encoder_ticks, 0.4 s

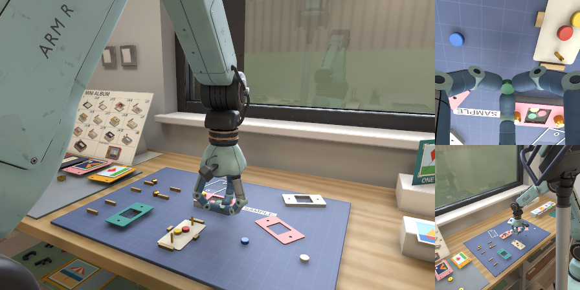R joints -21 16 108 -6 45 -59, 408 165 47, 0 0 -100, 11 99 0, 13, tips 0 -15 132, 13 7 132, -13 7 132. Torso joints 152. Base. Camera 6 -218 338, 69 68 -26, 70 -71 0
1804,2234,3276,1984,2564,1381,13,0,-15,132,13,7,132,-13,7,132,152,0,0,2048

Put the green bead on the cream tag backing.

1739,2173,3418,1957,2491,1561,10,0,-14,131,11,7,131,-11,7,131,152,0,0,2048
